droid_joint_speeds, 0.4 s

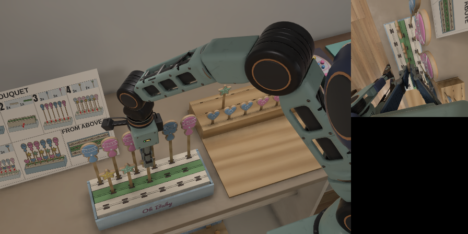R joints -42 34 2 96 -4 49 -44, 415 359 191, 3 -1 -100, 100 1 3, 7. Torso joints 434. Base. Camera -210 452 1095, 62 -18 -76, -32 -95 -3

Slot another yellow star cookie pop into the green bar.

[0.00, 0.02, 0.00, 0.01, 0.00, -0.03, 0.00, 0.96, 0.000, 0.000, 0.000, 0.000]
